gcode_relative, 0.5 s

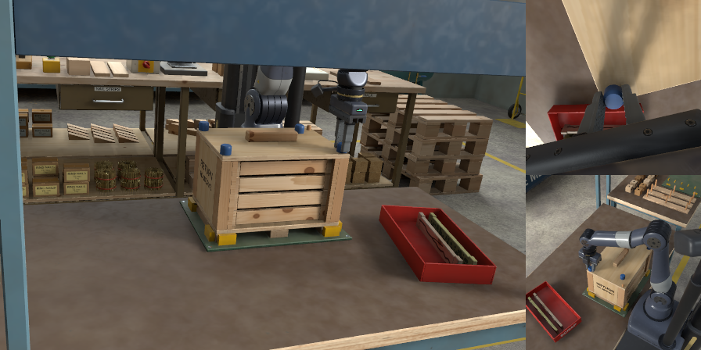R 455 63 242, 0 0 -100, -100 -1 0, 26. Base. Camera 1649 -642 635, -87 36 -34, 35 93 10

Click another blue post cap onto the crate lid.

G91 G1 X-0.1 Y0.0 Z-1.0 A0.0 B0.0 C0.0 S36.9
